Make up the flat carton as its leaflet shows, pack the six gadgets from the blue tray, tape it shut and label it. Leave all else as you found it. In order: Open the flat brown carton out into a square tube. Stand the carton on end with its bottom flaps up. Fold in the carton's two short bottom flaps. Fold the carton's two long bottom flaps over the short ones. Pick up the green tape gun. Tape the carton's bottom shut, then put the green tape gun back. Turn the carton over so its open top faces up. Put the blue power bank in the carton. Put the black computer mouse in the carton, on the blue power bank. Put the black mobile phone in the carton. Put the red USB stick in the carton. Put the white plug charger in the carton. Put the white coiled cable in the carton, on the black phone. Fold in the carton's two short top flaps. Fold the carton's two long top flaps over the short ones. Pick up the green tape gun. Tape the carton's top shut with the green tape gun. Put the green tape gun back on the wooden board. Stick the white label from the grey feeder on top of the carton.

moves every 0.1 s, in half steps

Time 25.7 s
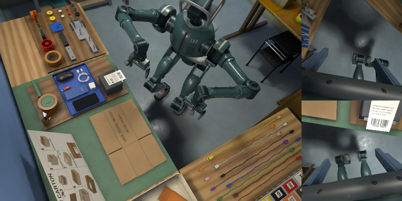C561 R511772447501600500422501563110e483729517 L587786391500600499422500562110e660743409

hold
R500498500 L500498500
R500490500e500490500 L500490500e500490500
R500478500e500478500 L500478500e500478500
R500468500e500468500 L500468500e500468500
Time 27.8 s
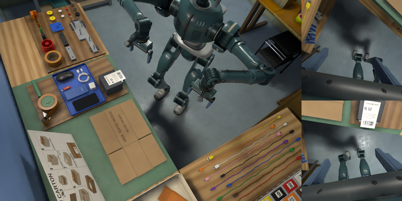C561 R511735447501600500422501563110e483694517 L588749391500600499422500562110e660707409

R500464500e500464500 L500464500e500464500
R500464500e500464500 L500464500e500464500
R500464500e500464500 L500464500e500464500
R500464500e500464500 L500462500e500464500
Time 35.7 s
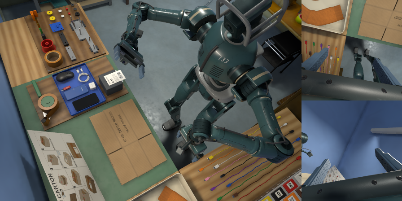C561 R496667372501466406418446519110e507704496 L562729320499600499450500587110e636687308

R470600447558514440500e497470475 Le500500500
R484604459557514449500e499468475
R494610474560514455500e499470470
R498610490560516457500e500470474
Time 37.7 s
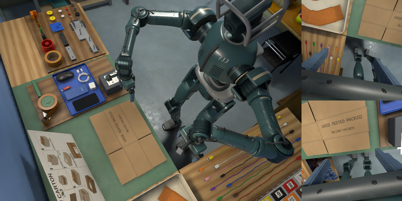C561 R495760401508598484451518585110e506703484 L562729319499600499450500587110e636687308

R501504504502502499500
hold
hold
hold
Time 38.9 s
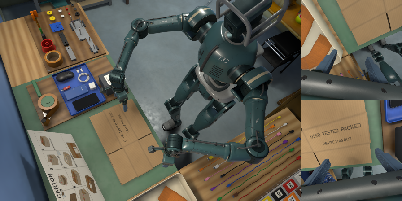C561 R487785397509598485452517586110e507715475 L543763317500600500523500597070e618698310

R477564485 L447592491501558502500
R480560487 L449592490501558502500
R486538493 L449594490499560503500e438544529
L447594491499560503500e435548537
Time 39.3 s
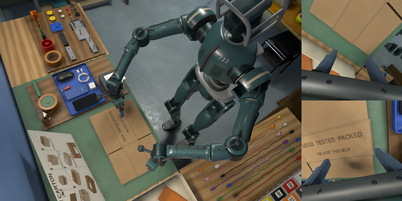C561 R482797394509598485452517586110e510722468 L532784315500600501562499578070e605709315

L447592491499560503500e434556546
L451586491501556502500e431558553
L469552493500534500500
L488518498498512501500
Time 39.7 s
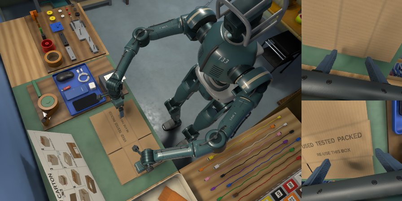C561 R482797395509598485452517586110e510722468 L523801313501600501587499550070e592719325

hold
hold
hold
hold
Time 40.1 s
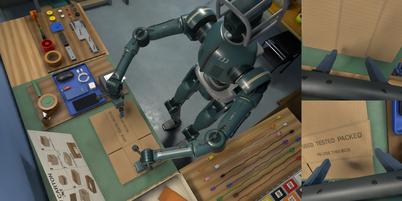C561 R482797395508598485452517586110e510722468 L523801313500600500587500549070e592719325

R495528504500498500500 L508518482
R490552508 L514536464
R493544505 L515546462
L513544469
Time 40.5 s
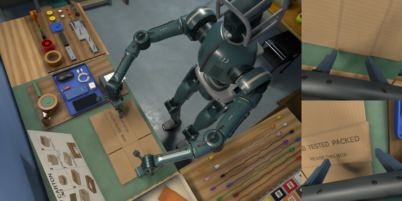C561 R481804396509598485451517586110e512726466 L525807308500600500587500549070e592723327

R500500500 L509540484
L502532495
L500520500
hold
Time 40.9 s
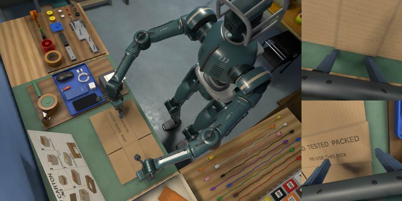C561 R481804396508598485451517586110e512726466 L526812305500600500587501549069e590728330

hold
hold
hold
R497502497
hold
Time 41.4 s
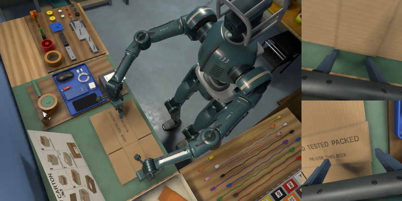C561 R481804396508598485451517586110e512726466 L526812305499600499587501549069e590728330

hold
hold
R502518493 L498504505521500509500
R502532488 L495496509535500518500
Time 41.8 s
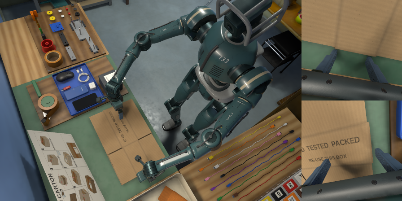C561 R481806395509598485451518585110e512727465 L525812306495600508587500550070e591728329

R503528490 L494496507527500515500
R501516497 L498498505
R505508491
R512504480e505496481
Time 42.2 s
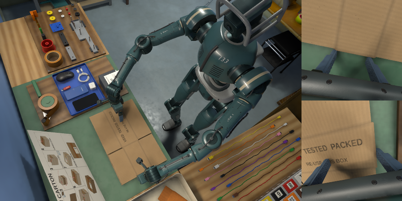C561 R482810393508599485452517586110e514729462 L525812306491598516587500550070e592729329

R518500469
R524498458
R530496451
R535492443 L490500519505502502500
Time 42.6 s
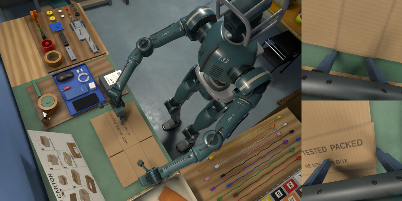C561 R484810389507599488452513587110e516729457 L527812303492599513586500550070e593729329

R540486437491498495500
R542480434
R541476441486496493500 L474500543
R538472448484496491500 L470500549
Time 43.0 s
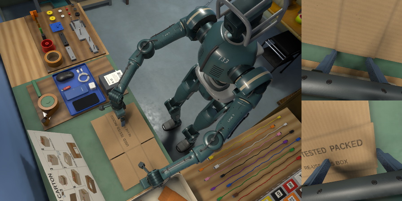C561 R485807386506599490452512587110e517728453 L529812300493599511586500551070e593729328

R531472464
R523474478481498490500
R513478490
R507478497 L475500545510502504500
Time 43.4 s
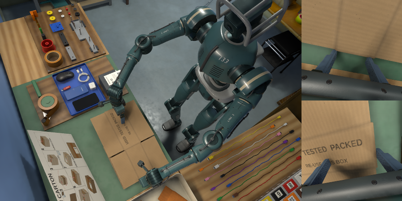C561 R484802388508599486452516586110e514726459 L527812302492599513586500550070e593729328

R510470492e485482523 L480500536502502499500
R513458484e487478511 L485502527491500495500
R515448479 L492502518487486490500
R515450479 L496504512487472488500
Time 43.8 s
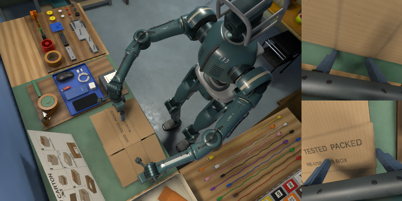C561 R485792388509598484452518586110e511721463 L527812303499600503583500556070e592728329

R514470481 L494504511491476493500
L492504512
R508500488
hold
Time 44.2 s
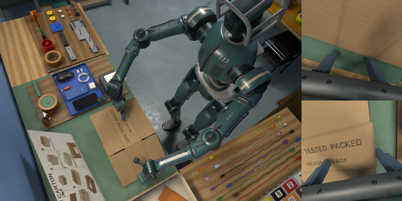C561 R485790387509598484452519586110e511719463 L527812303501600499579500561070e591727329

R507496491 L490504513503492503500
R508478493 L491504516503468503500
R504458494 L492502523501442504500
R505452496 L494500528501426502500e508490488
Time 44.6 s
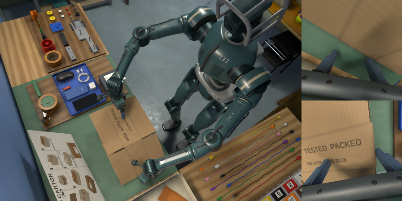C561 R485785387509598483452519586110e510717464 L527812304501600499565500576070e592727329

R507456495 L497500529501422502500e507488486
R506460493 L497500531501422502500e512490487
R507462491 L500500532501422502500e515492488
R508466488 L501500536501422502500e515490488
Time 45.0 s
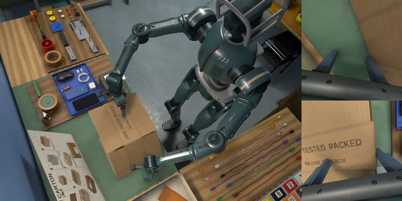C561 R486775386510598482452520585110e509713466 L528812310501600499507501600070e594725326

R506468489 L503500540501424502500e510490487
R507472486 L501500540502434499500
R510476483 L498500538502446499500
R513480480 L495498536500456500500
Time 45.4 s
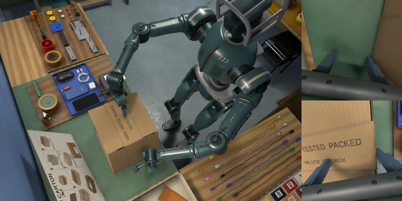C561 R487770383510598482452521585110e509710464 L528812318501600500462500593070e595723324

R515482477 L495498532503464501500
R514486475 L491492527514478509500
R515492473500500500500e508490477 L490488523527492515500
R518496469 L490484517533500519500
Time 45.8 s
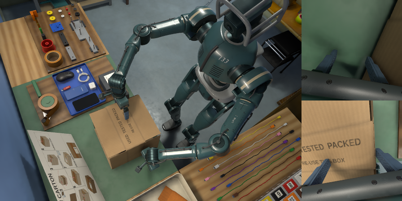C561 R490767378510598482452521585110e510708459 L527810324493599513451486586070e598724323

R521500466 L493484509532502520500
R522506463506500504500 L496486501529500519500
R520508464512500508500 L501488497524500516500
R515508473517500510500 L503492497514500509500
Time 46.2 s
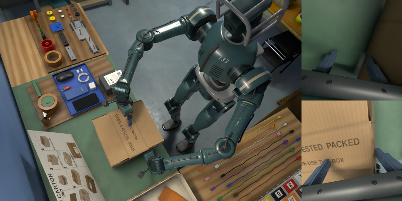C561 R495768370507599488451514586110e514708450 L526808324482593532454464581070e604727320

R509508484520500512500
R505506491515500511500
R502508495512500508500 L504498500
R501508497 L543490496e547480473
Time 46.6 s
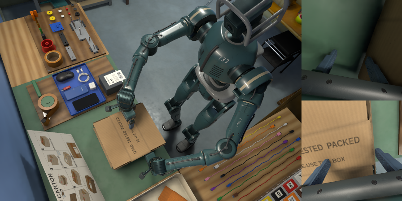C561 R496768368501600497450503587110e519707441 L527807324481593533454463581070e606727319

R501508497508500503500 L585480492494500502474
R501508497 L590482499480500508500
R502510495 L573488516467502513500
R504514490 L557488529460504518500e573458478
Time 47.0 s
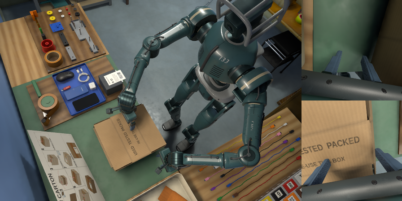C561 R498768366501600499450501587110e522707437 L545803325474595516458474587044e625719310

R509518484 L552488533458504519500e559464485
R512524476 L550488534456504520500
R517530467 L546486535457506521500
R520532464 L538482536455506522500
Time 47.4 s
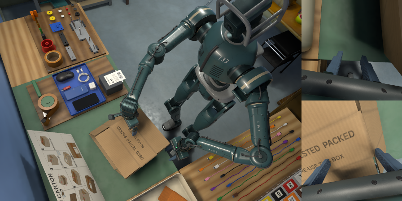C561 R501773360501600500450501587110e528709430 L556801332459590487463497593044e637715308

R515530468 L521478543451504524500
R511524478 L495474552449504524500
R506516489 L466472561449504524500
R498504501e495502504 L447468568449504524500e393566538
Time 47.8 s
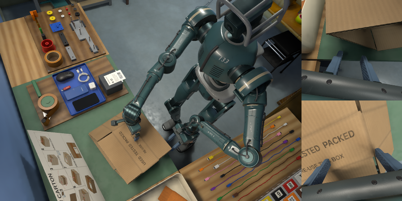C561 R504777355500600500450500587110e541712420 L554795345443571458464524590044e630726311

R489488515 L438468572448504525500e379568552
R478474530 L436468573448504525500e379564570
R470466549 L439466574449504524500e388558581
R478460558498502501460 L447468566455502522500e408544577
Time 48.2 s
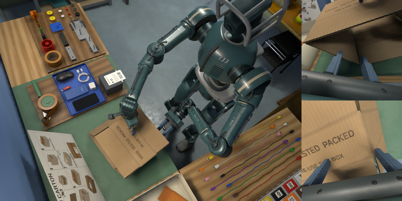C561 R499771363500600500451500587109e527710431 L541788361431539439460549578044e605739325

R514458546495502504460 L471482540475502512500
R550456529493502505460
R571464526490502508460
R572480540487504510460 L502502499500500500500
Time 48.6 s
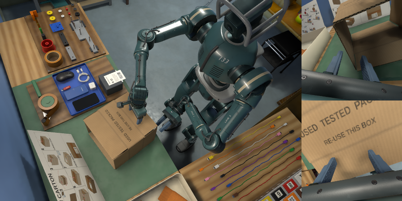C561 R509763370494600493452503588073e515705448 L539786364429532437458552574044e599742331

R572492556485506510466
R578500566483506511500
R579508568479506513500
R569518565476506516500
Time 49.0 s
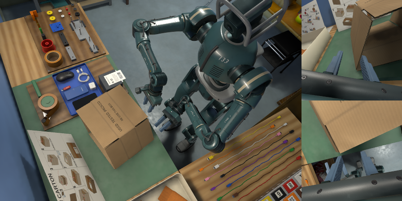C561 R525763384483596480456511589044e508705464 L539786364429532437458553574044e599742332

R551528557473508519500
R521544543468510523500
R499556530463512526500e497542546
R486560525458512530500
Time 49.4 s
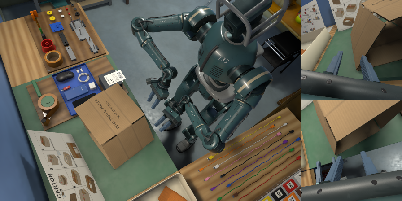C561 R529772392466586462460523589044e507712476 L539786364429532437458553574044e599742332

R479558523456512530500
R470552533458514530500
R461540548460514529500e517558571
R447528566462512528500e519538591
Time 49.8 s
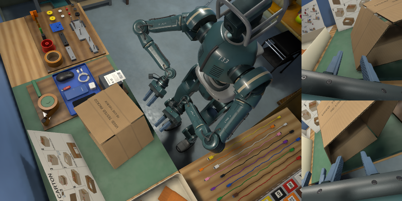C561 R521784402442558443462542582044e510727489 L539786364429532437458553574044e599742332

R437518579464510527500e522522605 L500500500
R431514586465510527500
R440510576470508523500e537518597
R468504543484504513500e527516558
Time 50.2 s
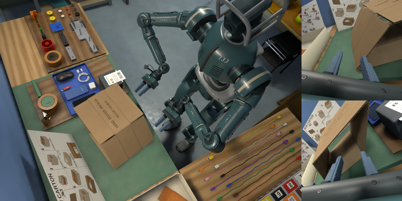C561 R508788420430534437459553574044e516731511 L539786364429532437458553574044e599742332

R490500513494502507500
hold
hold
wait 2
R500498500
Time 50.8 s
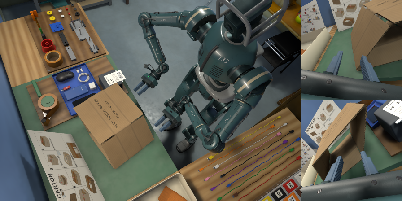C561 R507787420429532437458553574044e518732513 L539786364429532437458553574044e599742332

hold
R501498502
hold
hold
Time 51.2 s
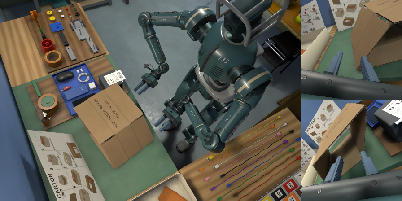C561 R508787420429532437458553574044e518732513 L539786364429532437458553574044e599742332

R503500497 L474508515491490495486
R507500491 L449518529485480489476
R507502491 L439520537484478487500
R509500490 L444518527485480489500
